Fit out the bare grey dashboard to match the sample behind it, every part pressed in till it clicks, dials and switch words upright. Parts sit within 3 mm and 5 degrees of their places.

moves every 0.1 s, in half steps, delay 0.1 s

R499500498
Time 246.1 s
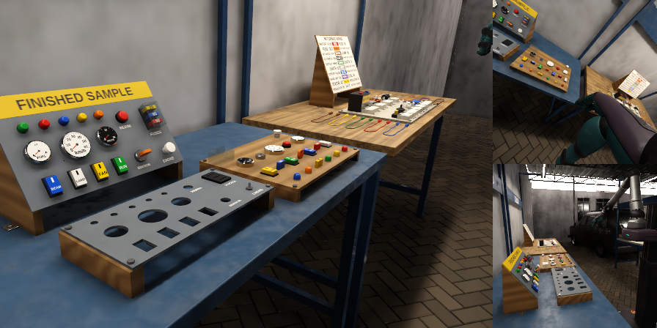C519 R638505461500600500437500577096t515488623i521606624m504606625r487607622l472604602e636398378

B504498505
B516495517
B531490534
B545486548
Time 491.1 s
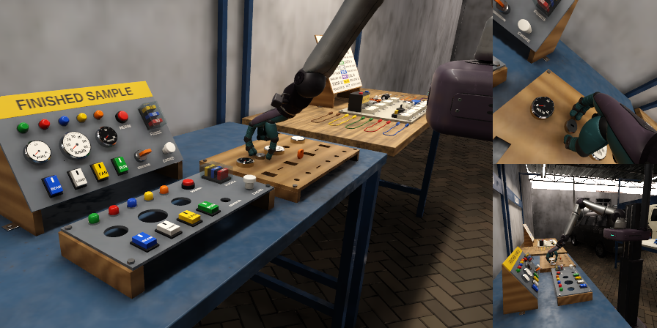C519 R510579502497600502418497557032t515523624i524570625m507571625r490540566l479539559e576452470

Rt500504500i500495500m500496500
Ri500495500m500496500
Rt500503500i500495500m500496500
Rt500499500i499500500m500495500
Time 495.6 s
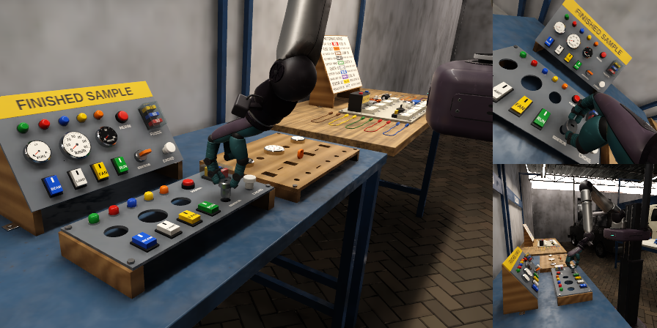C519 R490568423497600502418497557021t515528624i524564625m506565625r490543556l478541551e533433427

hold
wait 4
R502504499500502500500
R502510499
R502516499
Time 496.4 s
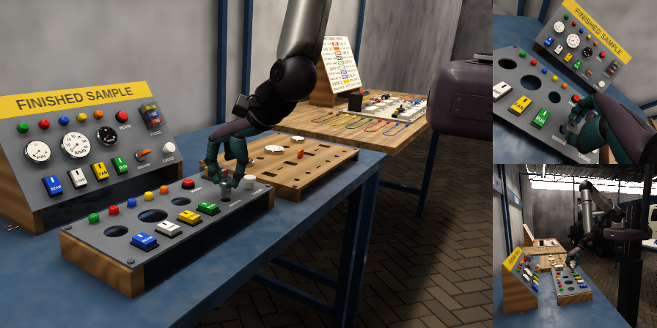C519 R490568423497600502419497558021t515528624i524564625m506565625r490543556l478541551e532433427

R502518499
R502514499
hold
hold
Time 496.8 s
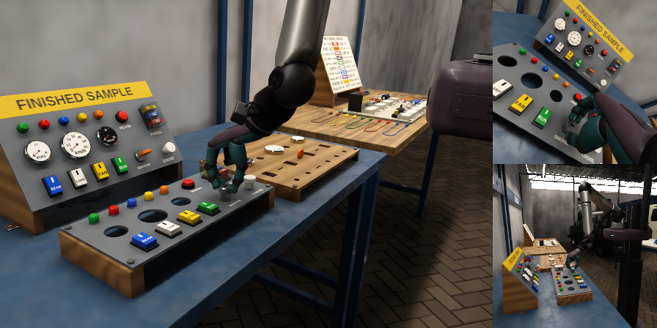C519 R490571423497600502419497558021t515528624i524564625m506565625r490543556l478541551e531436428

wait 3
R503508501
R503516501
R503520501
R503518501
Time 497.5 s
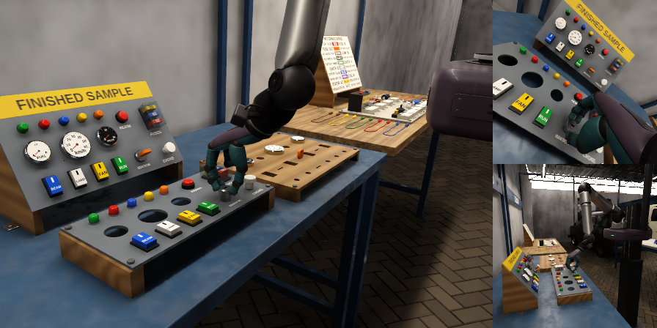C519 R490572423498600502419497558021t515528624i524564625m506565625r490543556l478541551e530437428

R503512501
hold
hold
hold
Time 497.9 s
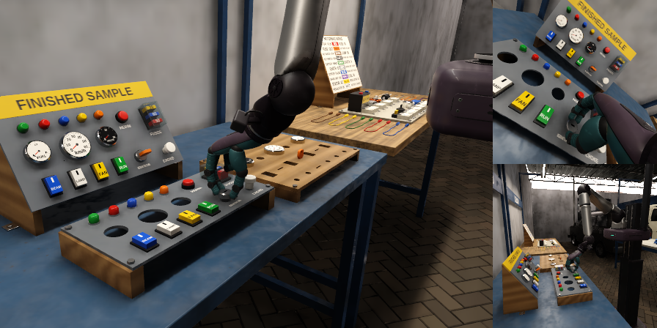C519 R490574423497600502419497558021t515528624i524564625m506565625r490543556l478541551e529439429

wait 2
R502506499t500506498i499497499m500498499
Rt500499500i500499500m500499500
Rt500498500i500502500m500502500
R504502500t500496500i500504500m500504500
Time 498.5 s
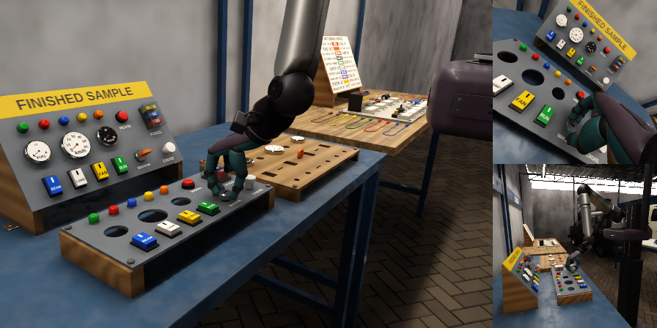C519 R490574423497600502419497558023t514527624i524564625m506565625r490543556l478541551e529439429

R504492500t500494500i500508500m500507500r500499502l500499502
R503482501m500507500r500497503l500499504
R499474503t501497500i500504500m500504501r500498506l500499503
R494474507r500499504l501499505
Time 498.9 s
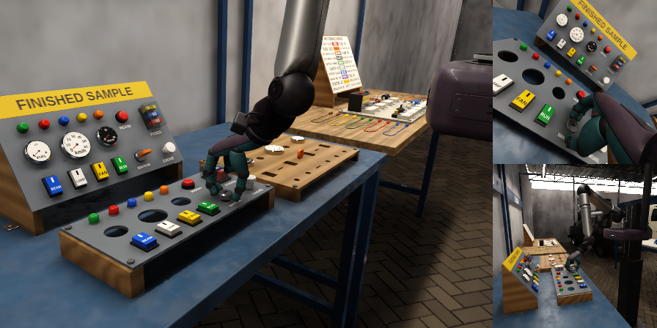C519 R490574423498600502419497558034t514522624i524571625m506571625r490541558l478541553e529439429

R481480517498498496500r500500503l501499504
R472488526496498495500r500500502l501499504
R470496525r500500502l500500502
R480502518r500500502
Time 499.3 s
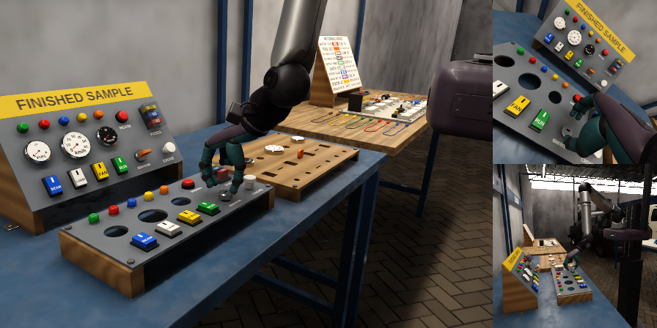C519 R487571426499600501418499558037t515521624i524572625m506573625r490540563l479539559e531435427

R490506511r500500502l500500501
R496510506r500500502
R501514502
R503522501t500502500
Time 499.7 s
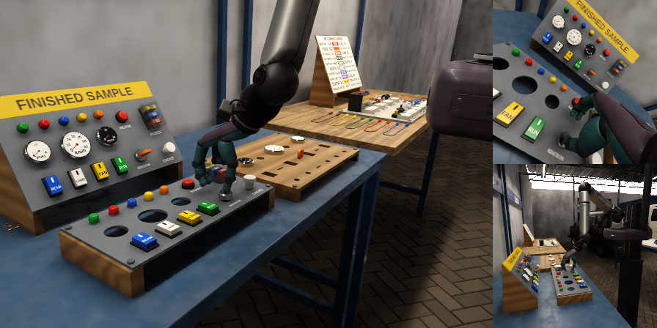C519 R485571427500600500418500557038t515520624i524572625m506573625r490540565l478539560e531436428

R503524501
R503526501
Rt500503501
Rt500504501
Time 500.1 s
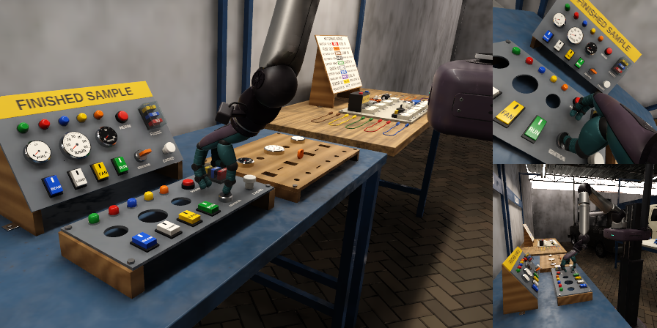C519 R485573427500600499418500557038t515519624i524572625m506573625r490540566l478539560e530437428

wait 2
Rt500504500
hold
Rt501507500i500496500m500495500
R503506503t501506500e498512510
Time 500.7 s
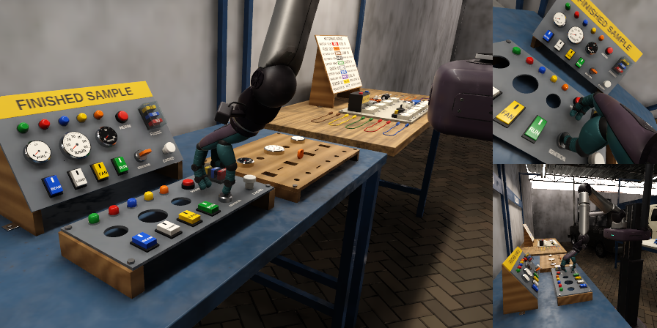C519 R485573427501600499418501557037t514520624i524572625m506573625r490540566l478539560e530437428

R503492503i500496500m500495500e504496505
R505478506t500506500i500495500m500495500e512484501
R511464515t500506500m500495500e522470501
R531454539t500505500i500496500e541460519
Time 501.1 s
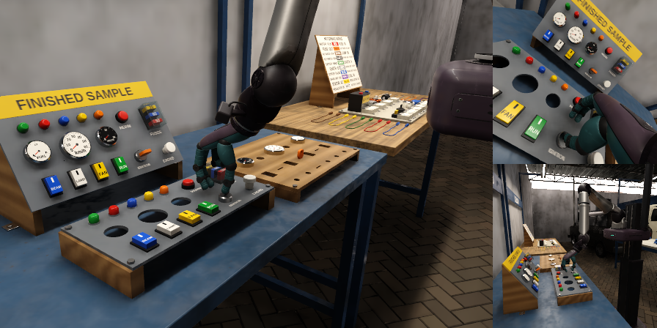C519 R485572428500600499418501557025t515526625i524566625m506566626r490540566l478539560e532435428

R552456566t500503499i500499500m500498499e560458541
R568466597t500508498i500497499m500496498r500501498l501500498e575468565
R580480613t500503500i500499500m500499500r500501500l501500500e585480580
R587490623t500506499i500497500m500498500r500500499l500500499e593490589
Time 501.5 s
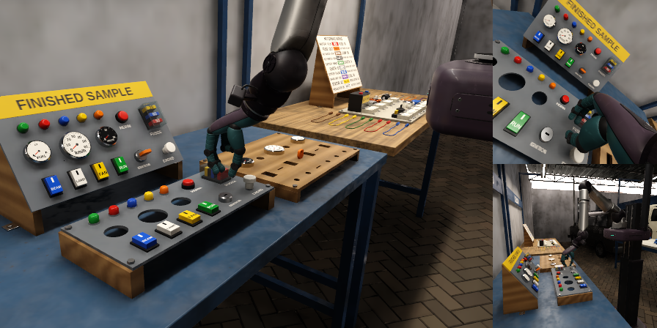C519 R492566438500600500418500557015t515532623i524563625m506561624r490540565l479539559e542430436

R588494627t501508498i499496499m500497499r500500497l500500497e600498591
R590498626t500497500i500501500m500502500r500500501l500500501e608502587
R590500626m500503501r500500502e612506581
R590500626t499493502r500500502l500500502e617510574
